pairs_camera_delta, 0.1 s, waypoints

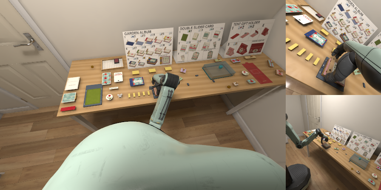R 101 -54 806, 0 52 85, -16 -84 51, 78, tips 19 8 149, 31 105 150, 8 104 150, -13 52 67. Base. Head -19 58. Camera 720, 0 -54 -84

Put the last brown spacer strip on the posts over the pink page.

position x=+0 y=+3 z=+4 rotation rx=+0.1 ry=+0.4 rz=+0.2 grip=-14 thumb thumb_x=+0 thumb_y=+7 thumb_z=+0 index index_x=+0 index_y=-4 index_z=+0 middle middle_x=+0 middle_y=-5 middle_z=+0 ring ring_x=+0 ring_y=+0 ring_z=+0
